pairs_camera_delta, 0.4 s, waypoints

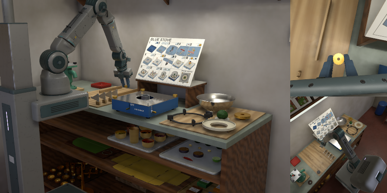R -124 -75 2097, 16 80 57, 92 9 -39, 25. Base. Camera 508, 0 -97 -23

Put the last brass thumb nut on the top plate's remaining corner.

position x=+45 y=+20 z=-142 rotation rx=+0.2 ry=-7.8 rz=-1.3 grip=-25 | base forward=+0 left=+0 turn_left=+0.0
